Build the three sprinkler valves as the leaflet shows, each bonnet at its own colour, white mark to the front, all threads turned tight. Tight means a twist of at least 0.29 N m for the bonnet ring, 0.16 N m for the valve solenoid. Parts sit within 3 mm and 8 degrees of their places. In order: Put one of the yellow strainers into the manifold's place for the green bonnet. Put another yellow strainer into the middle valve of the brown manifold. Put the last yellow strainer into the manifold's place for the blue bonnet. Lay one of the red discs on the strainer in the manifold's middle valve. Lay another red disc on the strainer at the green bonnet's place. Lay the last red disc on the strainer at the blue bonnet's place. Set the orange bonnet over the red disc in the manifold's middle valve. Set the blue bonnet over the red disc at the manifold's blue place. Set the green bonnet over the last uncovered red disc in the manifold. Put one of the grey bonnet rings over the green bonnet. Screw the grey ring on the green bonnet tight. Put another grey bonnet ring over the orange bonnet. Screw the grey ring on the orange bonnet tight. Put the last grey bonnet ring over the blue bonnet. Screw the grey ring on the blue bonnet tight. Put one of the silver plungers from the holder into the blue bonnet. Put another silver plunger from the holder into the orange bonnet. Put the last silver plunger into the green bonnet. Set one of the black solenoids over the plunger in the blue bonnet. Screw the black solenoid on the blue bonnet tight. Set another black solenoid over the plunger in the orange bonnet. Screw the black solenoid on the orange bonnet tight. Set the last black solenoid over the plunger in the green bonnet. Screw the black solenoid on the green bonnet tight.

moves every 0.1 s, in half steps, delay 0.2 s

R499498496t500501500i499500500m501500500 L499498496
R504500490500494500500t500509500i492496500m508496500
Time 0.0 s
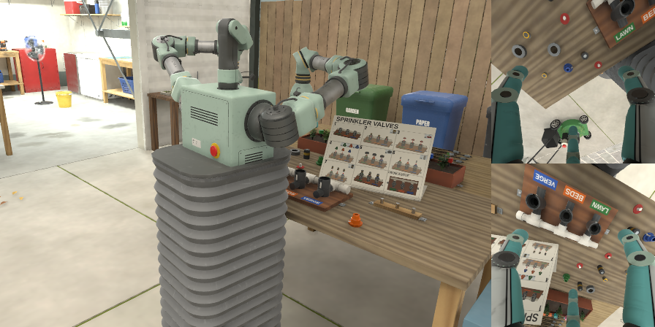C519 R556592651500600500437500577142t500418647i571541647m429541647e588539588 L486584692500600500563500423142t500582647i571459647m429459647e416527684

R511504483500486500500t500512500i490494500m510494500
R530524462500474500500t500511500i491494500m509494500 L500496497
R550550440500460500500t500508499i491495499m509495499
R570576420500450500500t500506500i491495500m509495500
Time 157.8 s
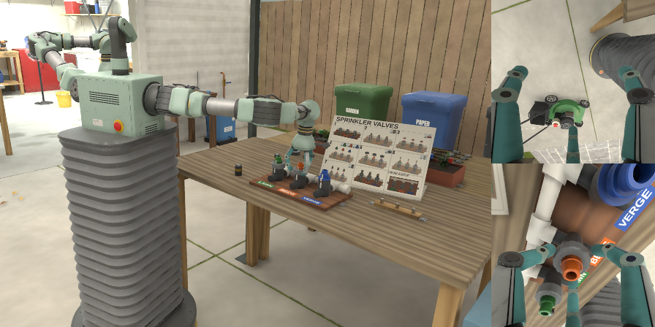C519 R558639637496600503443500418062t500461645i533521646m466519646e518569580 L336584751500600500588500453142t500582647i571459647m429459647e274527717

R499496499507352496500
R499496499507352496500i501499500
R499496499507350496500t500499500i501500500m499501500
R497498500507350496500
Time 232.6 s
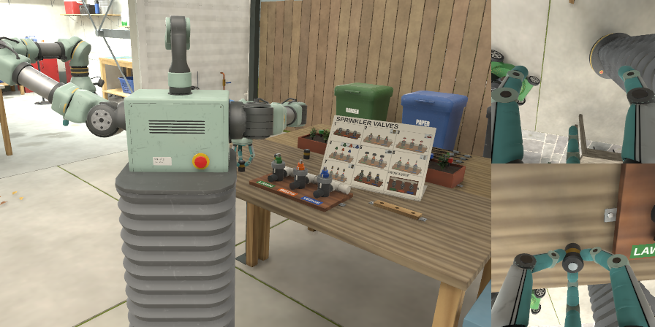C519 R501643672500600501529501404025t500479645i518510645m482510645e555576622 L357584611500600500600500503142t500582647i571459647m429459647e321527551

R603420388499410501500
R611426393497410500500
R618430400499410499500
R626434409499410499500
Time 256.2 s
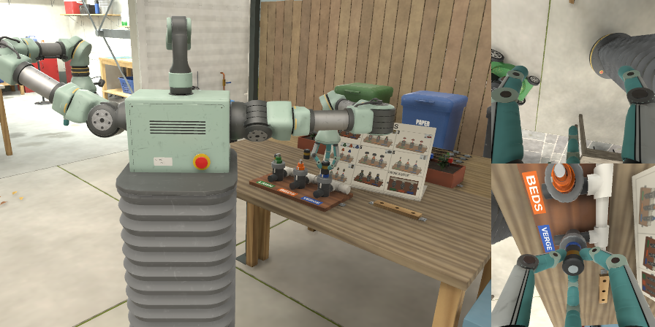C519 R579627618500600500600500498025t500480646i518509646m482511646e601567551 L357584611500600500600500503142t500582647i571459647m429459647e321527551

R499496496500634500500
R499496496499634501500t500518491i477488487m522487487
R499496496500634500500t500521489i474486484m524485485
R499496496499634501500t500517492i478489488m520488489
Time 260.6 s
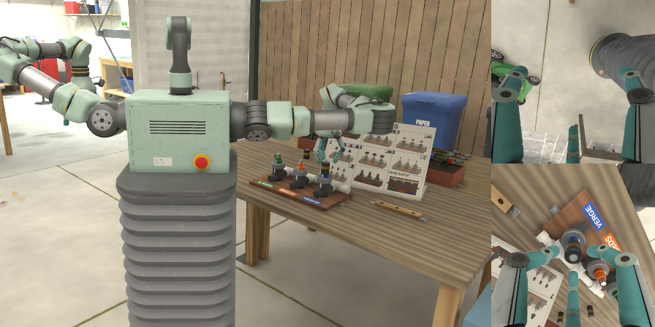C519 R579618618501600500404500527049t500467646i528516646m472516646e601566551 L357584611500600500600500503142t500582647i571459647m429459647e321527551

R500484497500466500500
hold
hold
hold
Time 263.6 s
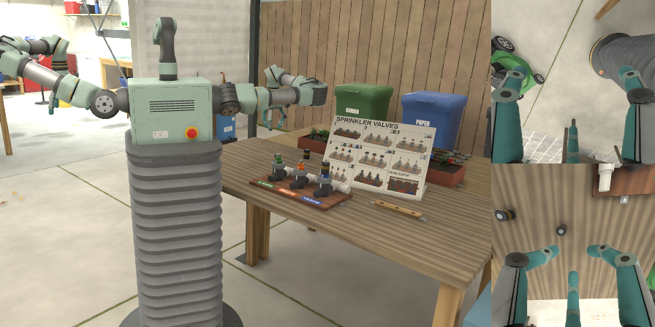C519 R532614719501600500403501476050t500467646i529516646m472516646e571566659 L320584656500600500596500528142t500582647i571459647m429459647e300527588

hold
hold
hold
hold
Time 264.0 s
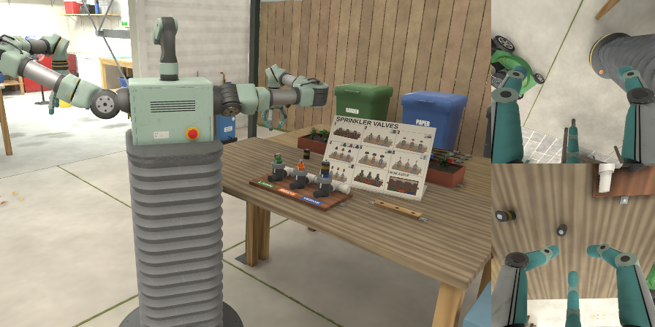C519 R533614717500600500403500476050t500467646i529516646m472516646e571567660 L321584655500600500596500528142t500582647i571459647m429459647e300527588

hold
hold
hold
hold
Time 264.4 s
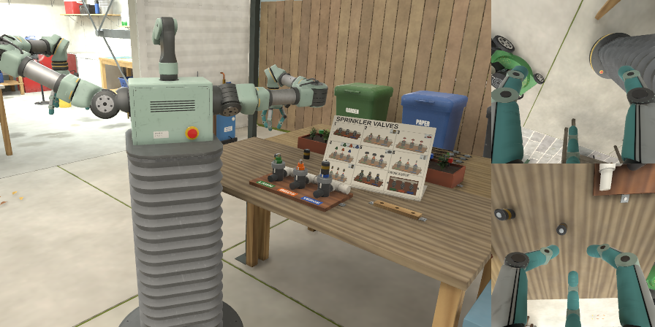C519 R533614718500600500403500476050t500467646i529516646m472516646e571567660 L320584656500600499596500528142t500582647i571459647m429459647e300527588

hold
R508498503500484500500
R521500510500464500500
R547510522500436500500
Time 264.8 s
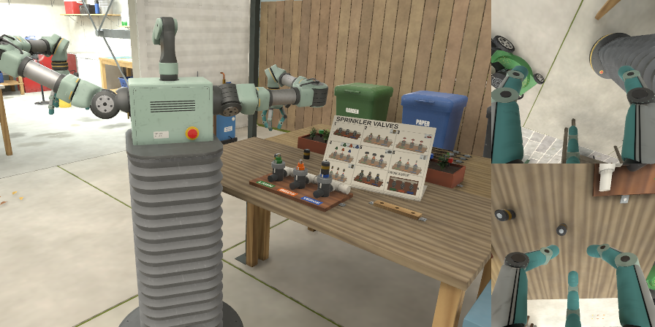C519 R533614718500600500403500475050t500467646i529516646m472516646e571567660 L320584656500600500596500528142t500582647i571459647m429459647e300527588

R570524534500414500500
R594538547500398500500
R606546556500392500500
R613550560501390499500
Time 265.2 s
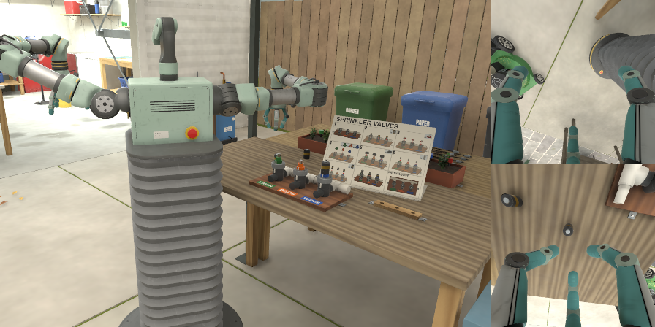C519 R541617722500600500418500442050t500467646i529516646m472516646e571567660 L320584656500600500596500528142t500582647i571459647m429459647e300527588

R614552562501392499500
R613552560501392499500
R607554557501394499500
R597558553501392499500e469538556
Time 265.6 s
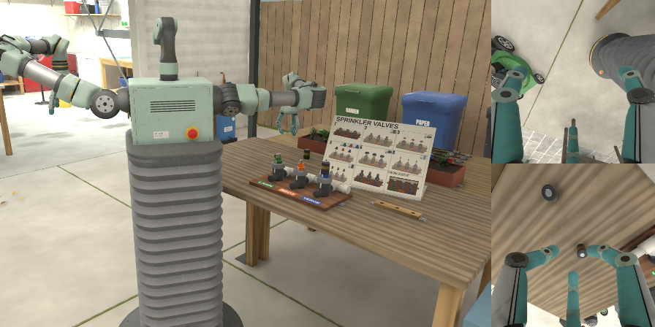C519 R560626733500600500468500405050t500467646i529516646m472516646e569573665 L321584656500600500596500528142t500582647i571459647m429459647e300527588

R586562547501392499500
R566558536503390497500
R544554524503392497500
R523540511503410497500
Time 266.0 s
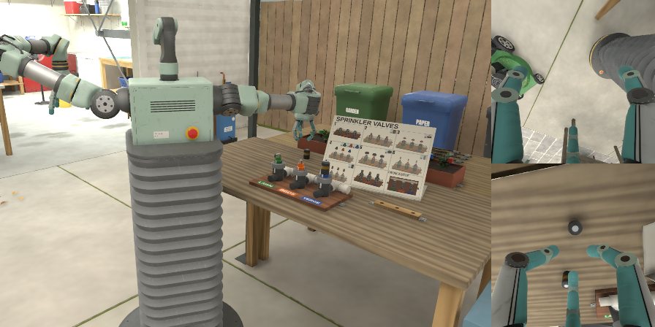C519 R576636742499600499528500404050t500467646i529516646m472517646e564579674 L321584656500600500596500528142t500582647i571459647m429459647e300527588

R507530504501432499500
R501514499501460499500
R499508499
hold
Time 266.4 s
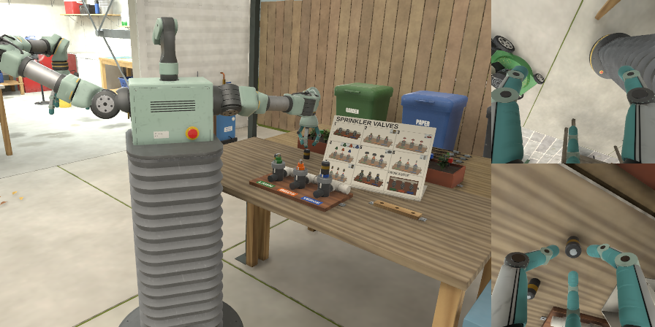C519 R580643745500600500571500429050t500467646i529516646m472516646e562581676 L321584656500600500596500528142t500582647i571459647m429459647e300527588

R499498499500500500500
hold
hold
hold
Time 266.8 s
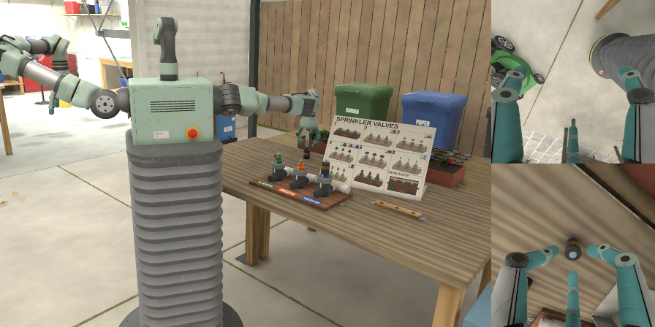C519 R580644745500600500574500433050t500467646i529516646m472516646e562581677 L321584656500600500596500528142t500582647i571459647m429459647e300527588

hold
R497496497
hold
R497496497
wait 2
R499516496
R499536496t500504500i497498500m503498500
R497548494t500503499i496498499m504497499
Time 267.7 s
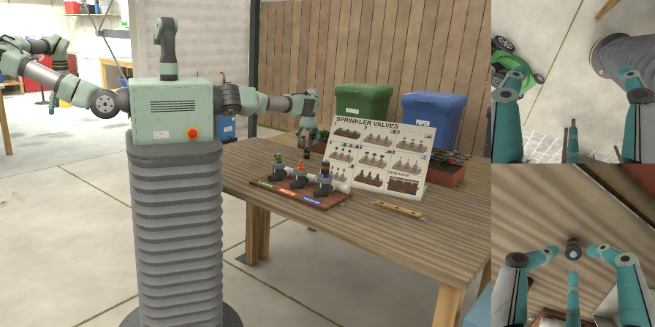C519 R580644745500600500574500433050t500467646i529516646m472516646e562581677 L321584656500600500596500528142t500582647i571459647m429459647e300527588

R499542496t500510497i487493496m513493496
R499524496t500506500i495497500m505497500
Rt500509501i492495501m508495501
Ri503502502m500500502
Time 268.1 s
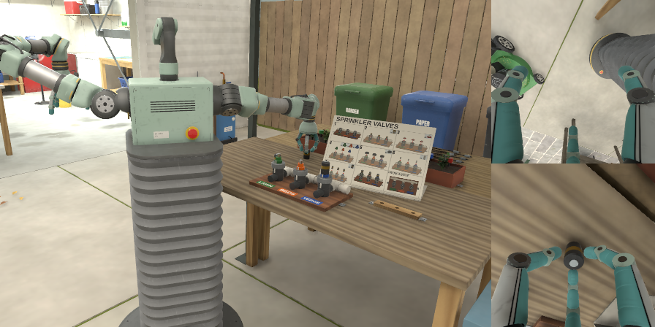C519 R580652745500600500574500433032t500475645i520512644m480512644e561584677 L321584656500600500596500528142t500582647i571459647m429459647e300527588

Rt500506498i490494496m510494496
Rt500514492i479488487m521488487
R500494497500498500500t500520488i471483481m528483481
R499474496500484500500m526485482
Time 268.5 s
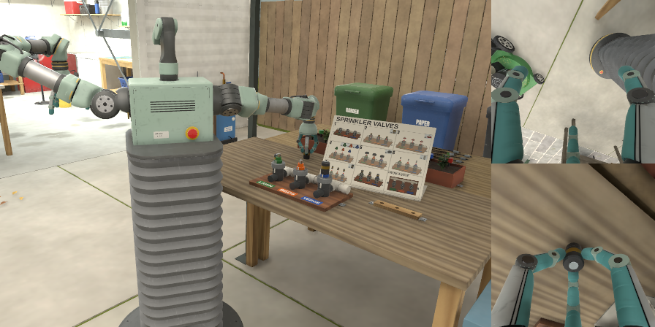C519 R580652744500600500574500433027t500478646i519510645m482510645e561585677 L321584656500600500596500528142t500582647i571459647m429459647e300527588

R492448491500466500500i474486484
R475412477500438500500
R454386456500414500500
R428378433500398500500
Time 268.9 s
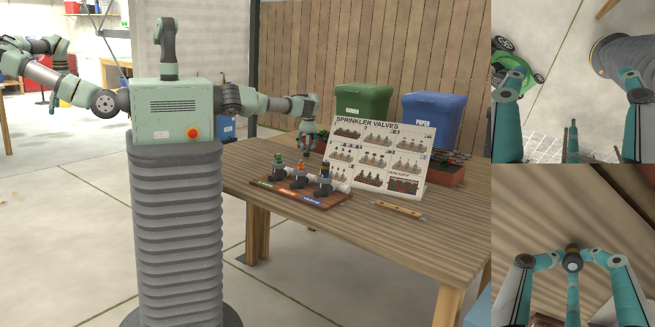C519 R579646744500600500584500446025t500479645i518510645m482510645e563581675 L321584656500600500596500528142t500582647i571459647m429459647e300527588

R409386413500392500500
R395398402500390500500
R389408396499390501500
R388414395499390501500
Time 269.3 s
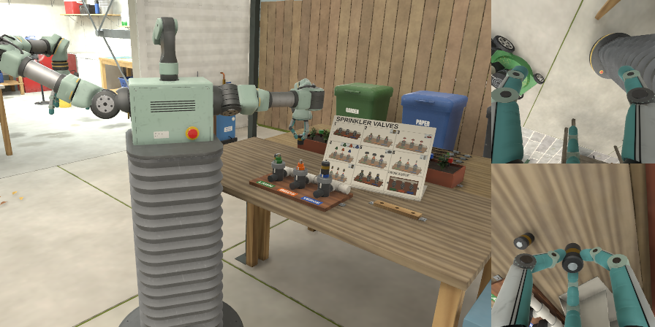C519 R566627732501600501600499503025t500479645i518510645m482510645e571569661 L321584656500600500596500528142t500582647i571459647m429459647e300527588

R390420397499390501500
R403430410499390501500
R421444426499390501500
R445460447497402500500
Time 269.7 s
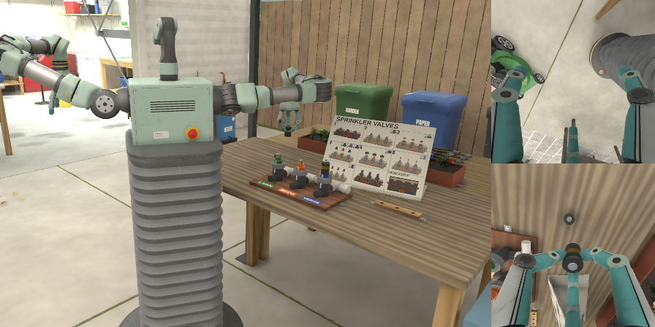C519 R548614715501600501579499562025t500479645i518510645m482510645e574559649 L321584656500600500596500528142t500582647i571459647m429459647e300527588

R463474466499418501500
R482486481499448501500
R492492491499472501500
hold
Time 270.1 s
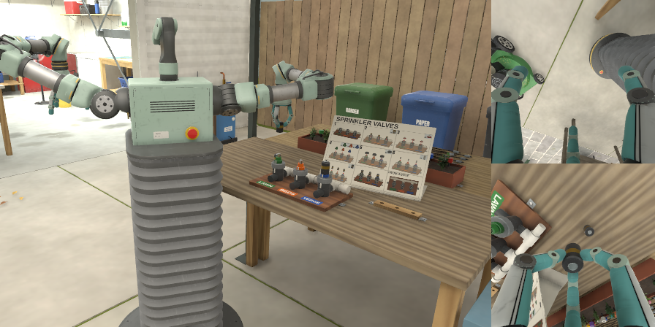C519 R541609708500600501539499592025t500479645i518510645m482510645e574556646 L320584656500600500596500528142t500582647i571459647m429459647e300527589

hold
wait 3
R500498497
R501500499
hold
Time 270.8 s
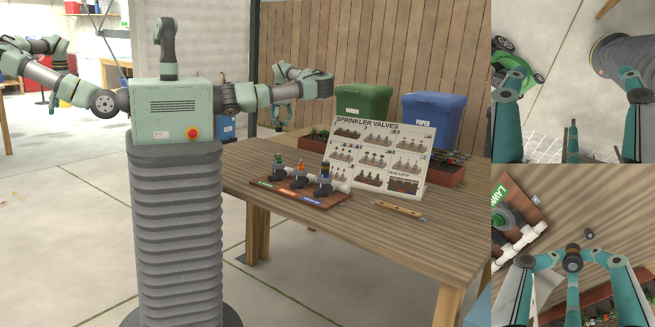C519 R540609708500600500535500594025t500479645i518510645m482510645e574556646 L320584656500600500596500528142t500582647i571459647m429459647e300527588

hold
hold
B500500499
B500502492
B499506479
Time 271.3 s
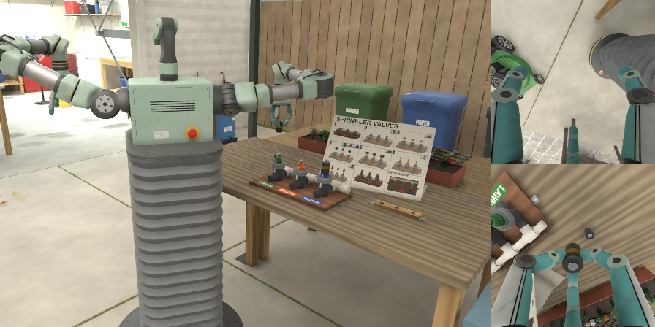C519 R541609708500600500535500594025t500479645i518510645m482510645e574556646 L321584656500600500596500528142t500582647i571459647m429459647e300527589

B498511463
B497515449
B496519437
R496494496 B496521429
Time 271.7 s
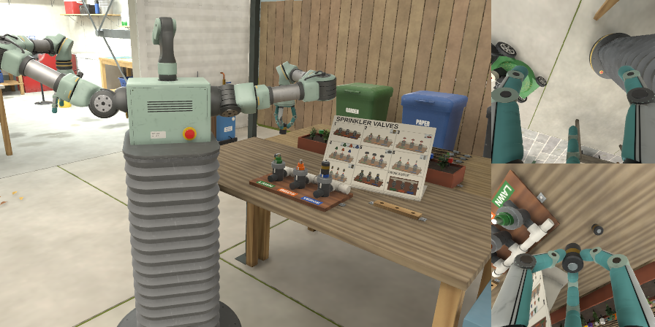C519 R547609697500600500544500590025t500479645i518510645m482510645e574556632 L323584665500600500598500519142t500582647i571459647m429459647e296527599

B496523424
B497523422
Ri475485484 B497522424
B497520430
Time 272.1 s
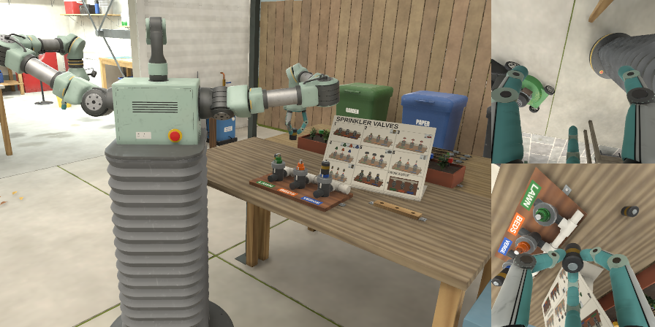C519 R555609667500600500562500579025t500479645i518510645m482510645e569556599 L329584683500600500600500498142t500582647i571459647m429459647e290527625

B497518440
B497514451
B498510466
B499505481
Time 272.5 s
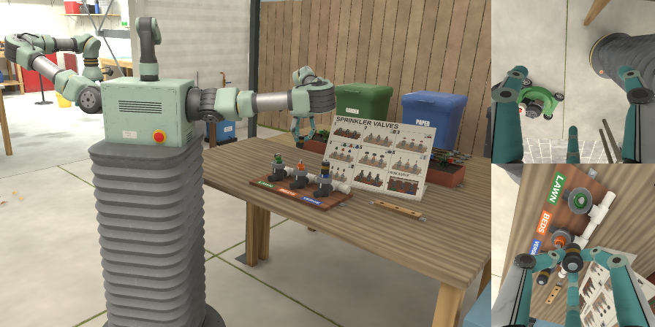C519 R557609643500600500574500567025t500479645i518510645m482510645e559556573 L338584698500600499598500481142t500582647i571459647m429459647e290527647

hold
hold
hold
hold
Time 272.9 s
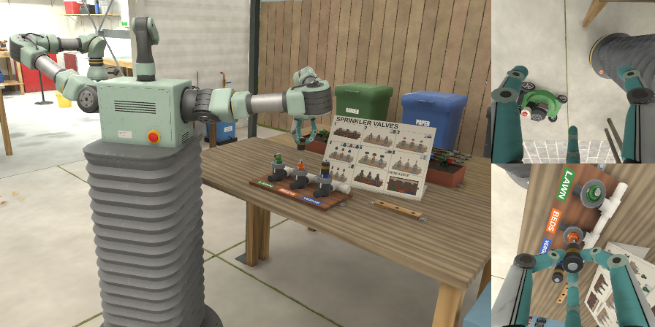C519 R558609638500600500577500564025t500479645i518510645m482510645e557556568 L340584701500600499597500477142t500582647i571459647m429459647e290527652

hold
hold
hold
hold
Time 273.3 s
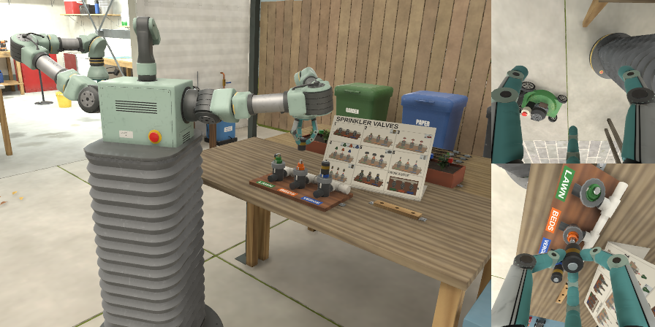C519 R558609638500600500577500564025t500479645i518510645m482510645e557556568 L340584700500600500597500477142t500582647i571459647m429459647e290527651

R499500499
R500512497500498500500
R500526497500496500500
R499540496500492500500
R499544496500490500500
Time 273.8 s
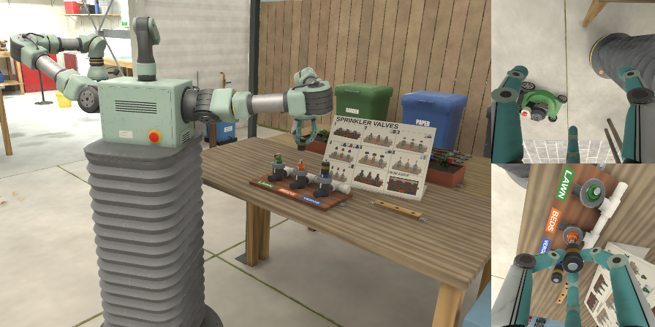C519 R558610638500600500576500565025t500479645i518510645m482510645e557556568 L341584700500600500597500477142t500582647i571459647m429459647e290527651

R499538496500490500500
R500526497500492500500
R500514497
hold
